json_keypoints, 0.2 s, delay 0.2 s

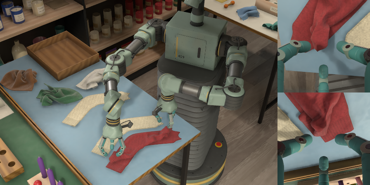R 714 -128 67, 24 2 -97, 85 48 22, 45, tips 0 -30 147, 26 15 147, -26 15 146. L 444 22 77, 0 0 -100, 24 -97 0, 50, tips 0 33 147, 28 -17 146, -28 -17 147. Base. Camera 1600 472 1315, -68 -35 -65, -44 90 -2
{"right": {"points": [686.0, -131.1, 183.9, 687.1, -143.6, 60.2, 741.8, -112.5, 74.4], "thumb": [0.0, -30.3, 146.6], "index": [26.3, 14.9, 146.8], "middle": [-26.2, 15.1, 146.5]}, "left": {"points": [444.1, 21.4, 196.9, 452.1, -12.4, 76.8, 435.3, 55.5, 77.0], "thumb": [0.0, 33.0, 146.8], "index": [28.3, -16.7, 146.4], "middle": [-28.4, -16.9, 146.9]}, "base": [0.0, 0.0, 0.000]}

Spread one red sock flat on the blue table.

{"right": {"points": [683.9, -130.5, 166.9, 684.9, -143.2, 43.3, 739.7, -111.7, 57.5], "thumb": [0.0, -30.1, 146.8], "index": [26.4, 14.8, 146.5], "middle": [-26.1, 15.7, 146.6]}, "left": {"points": [447.2, 26.1, 182.8, 455.0, -7.7, 62.8, 438.2, 60.0, 62.9], "thumb": [0.0, 32.9, 146.8], "index": [28.1, -16.8, 146.4], "middle": [-28.9, -16.8, 146.9]}, "base": [-0.3, -0.1, 0.000]}
